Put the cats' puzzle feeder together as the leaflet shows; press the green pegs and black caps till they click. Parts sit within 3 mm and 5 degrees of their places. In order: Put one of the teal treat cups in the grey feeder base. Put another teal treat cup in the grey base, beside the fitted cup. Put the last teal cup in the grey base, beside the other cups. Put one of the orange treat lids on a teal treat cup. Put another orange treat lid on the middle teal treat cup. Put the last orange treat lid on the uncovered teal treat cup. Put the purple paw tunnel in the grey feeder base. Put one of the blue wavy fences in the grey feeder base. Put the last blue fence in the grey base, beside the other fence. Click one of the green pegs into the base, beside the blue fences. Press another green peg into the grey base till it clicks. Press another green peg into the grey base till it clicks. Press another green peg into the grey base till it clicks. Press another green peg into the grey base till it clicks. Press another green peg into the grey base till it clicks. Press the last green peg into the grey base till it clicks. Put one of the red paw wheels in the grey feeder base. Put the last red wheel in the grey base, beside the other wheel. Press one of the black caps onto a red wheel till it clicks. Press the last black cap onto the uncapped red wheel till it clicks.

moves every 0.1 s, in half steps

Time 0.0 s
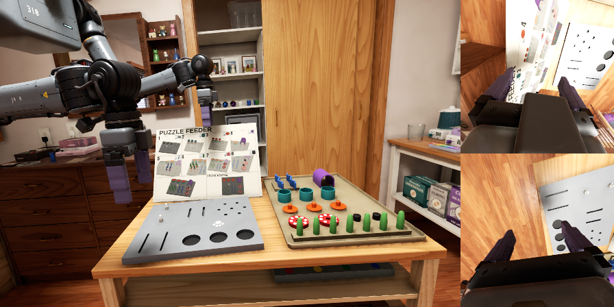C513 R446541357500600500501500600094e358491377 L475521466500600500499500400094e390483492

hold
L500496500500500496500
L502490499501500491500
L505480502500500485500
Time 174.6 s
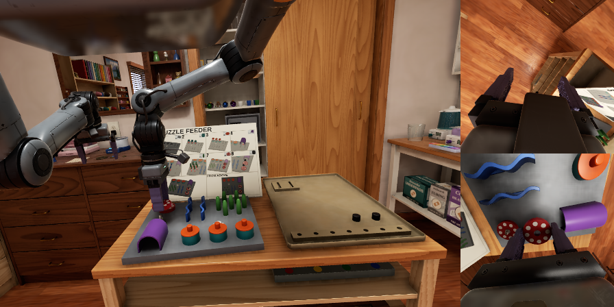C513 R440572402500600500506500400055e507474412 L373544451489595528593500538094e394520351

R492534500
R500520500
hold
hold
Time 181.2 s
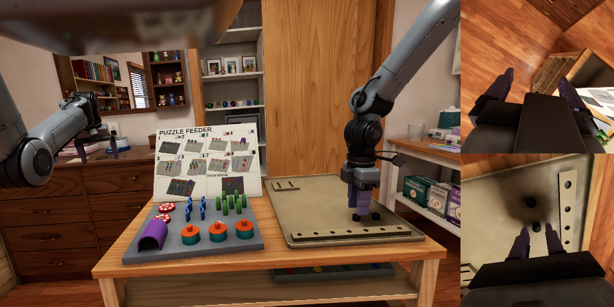C513 R582581392499600500500500400034e609450358 L373544451489595528593500538094e394520351

hold
R499516503
R497530503
R496530501
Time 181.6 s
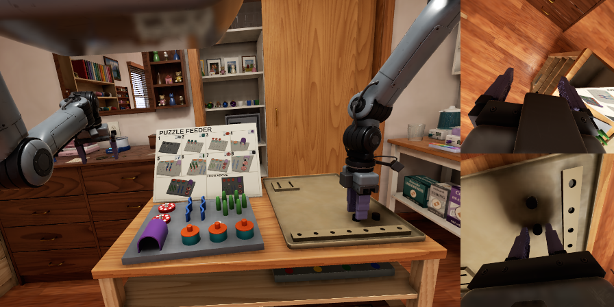C513 R581585393499600500500500400034e608452360 L373544451489595528593500538094e394520351

R500524500
R500514500
hold
hold
R501500497500500500477
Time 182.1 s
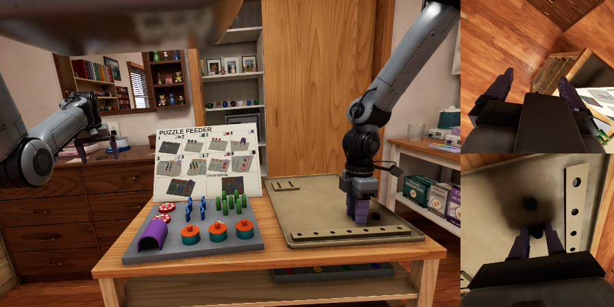C513 R581588393500600500500500400034e607453363 L373544451489595528593500538094e394520351

hold
R500500500
hold
hold
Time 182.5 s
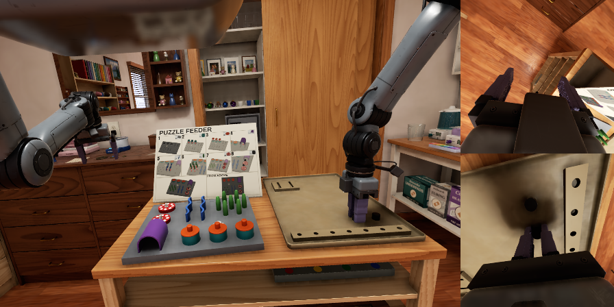C513 R581588393500600500500500400019e607453363 L373544451489595528593500538094e394520351

hold
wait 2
R500482500
R500462500
R498440501
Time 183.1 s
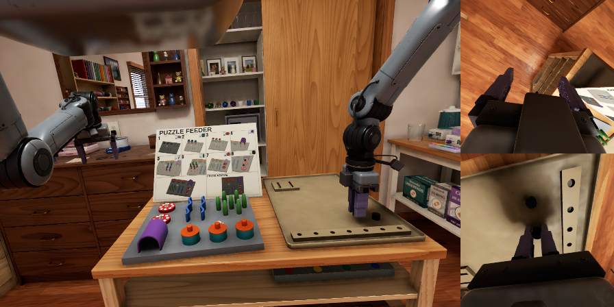C513 R581582393500600500500500400019e608451360 L373544451489595528593499538094e394520351

R490424503
R463430508
R429448514
R406472521499498498500
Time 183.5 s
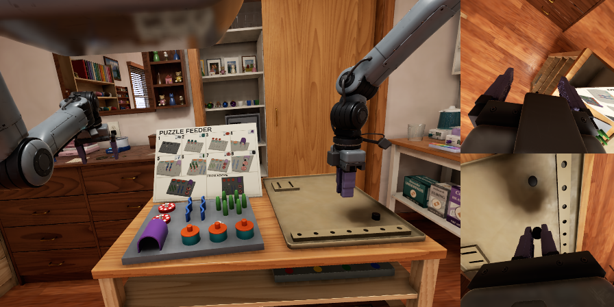C513 R570568395500600500500500400019e610447355 L373544451489595528593500538094e394520351

R398492522
R395500520500498500500e467524588
R395500520e460522592
R396498522e452528588
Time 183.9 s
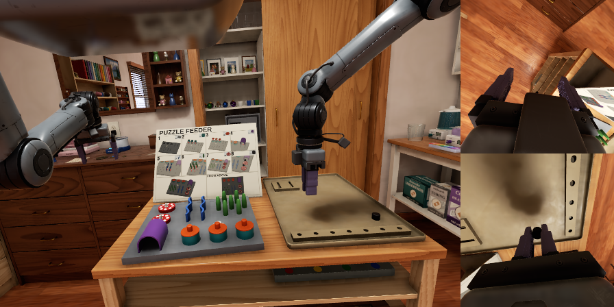C513 R547568400500600500501500400019e603452373 L373544451489595528593500538094e394520351

R395500520498498501500e442534588
R393502521e435532587
R396500522e428528583
R396500522500498500500e423528576
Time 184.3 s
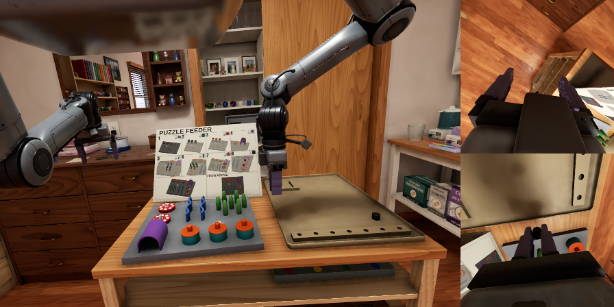C513 R527568404500600500502500400019e589459392 L373544451489595528593500538094e394520351

R395500520e416526573
R395500520e410522566
R396500522502498499500e407520558
R395500520e404522549
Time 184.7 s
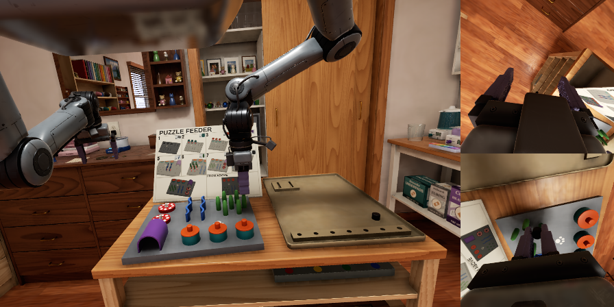C513 R501568409500600500504500400019e569464407 L373544451489595528593500538094e394520351

R395500520e402516543
R395500520500498500500
R394498523
R395498520
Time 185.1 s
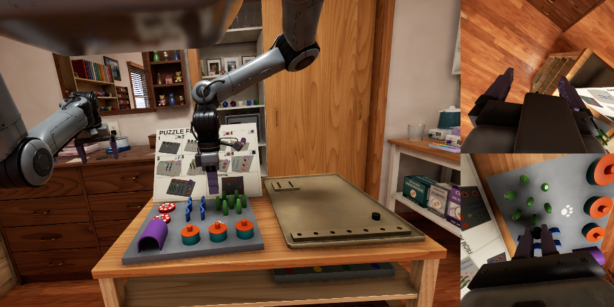C513 R477568414500600500504500400019e547468415 L373544451489595528593500538094e394520351

R395500520500498500500
R397500520
R395500520501498502500
R396500522e396498497
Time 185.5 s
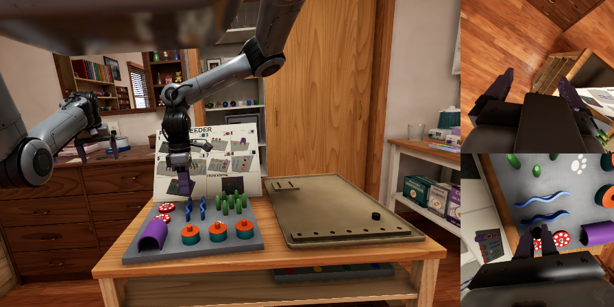C513 R454568418500600500506500400019e524470416 L373544451489595528593500538094e394520351

R400504521
R419522517502498499500
R445542511
R472544505
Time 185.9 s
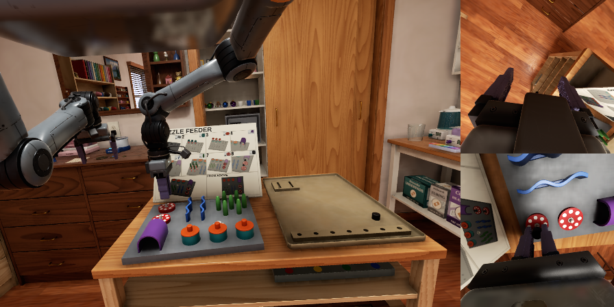C513 R438574422500600500507500400019e504472412 L373544451489595528593500538094e394520351

R492534502
R501518502
hold
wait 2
R502502499
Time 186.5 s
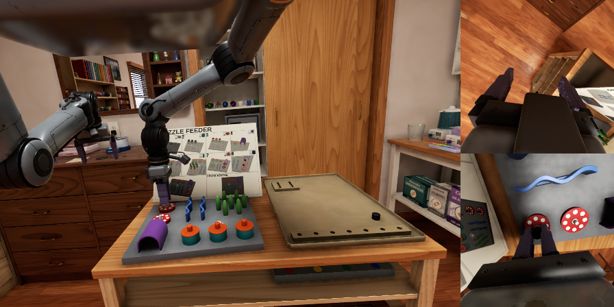C513 R438577422500600500507500400019e502474411 L373544451489595528593500538094e394520351

R502504499
R500508500
R500510500
R500512500
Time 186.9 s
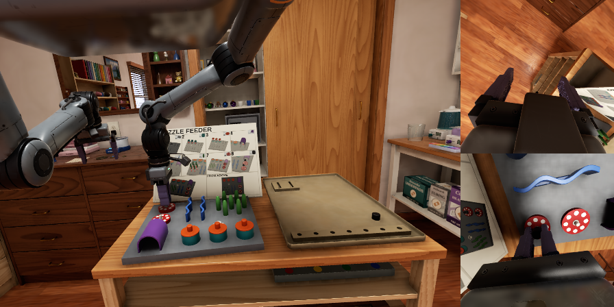C513 R438579422500600500507500400019e502475410 L373544451489595528593500538094e394520351

R501512502
R500510500
R500510500
R500510500
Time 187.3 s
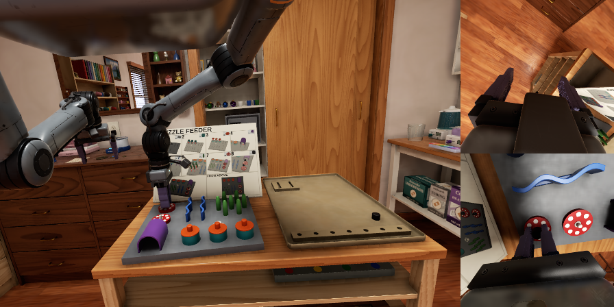C513 R438581422500600500507500400019e501476409 L373544451489595528593499538094e394520351

R500504500
R500500500
hold
hold
R500500500500500500510
R500500500500500500508
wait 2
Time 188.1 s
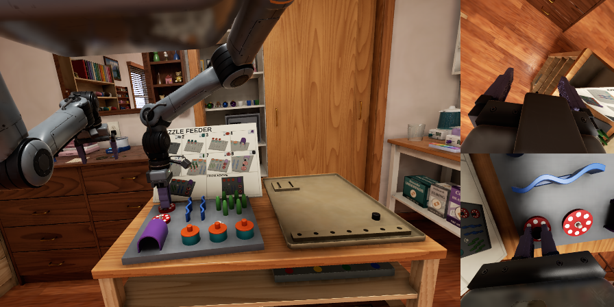C513 R438581422500600500507500400021e501476409 L373544451489595528593500538094e394520351

hold
hold
hold
hold
R500482500
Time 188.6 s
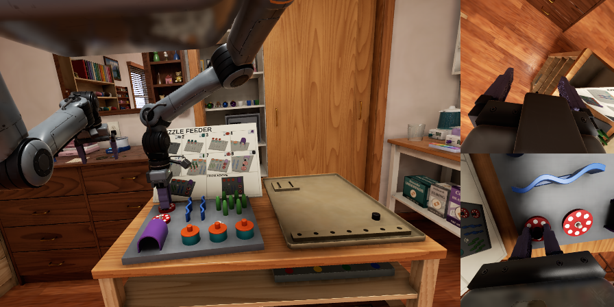C513 R438580422500600500507500400027e501476409 L373544451489595528593500538094e394520351

R504464499
R520448498
R540444494e553468527
R570462489e577476526
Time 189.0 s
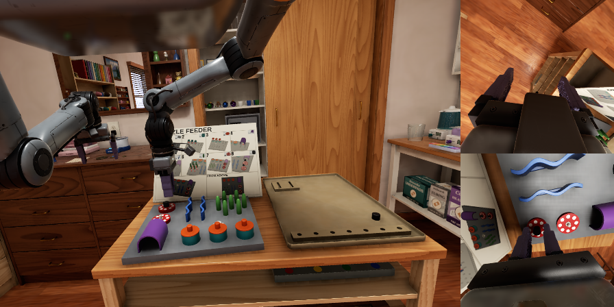C513 R444569421500600501507501400027e509471414 L373544451489595528593499538094e394520351

R591484482498502501500e596492518
R603498480e606496511
R605500480500502500507
R603500480
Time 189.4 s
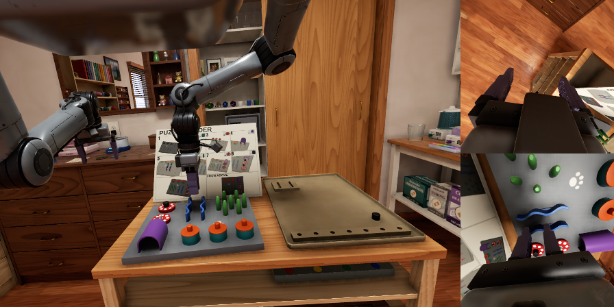C513 R467568416500600501505501400027e531469417 L373544451489595528593499538094e394520351

R603502480
R605502480
R605502480497502499500
R603502480e594482473
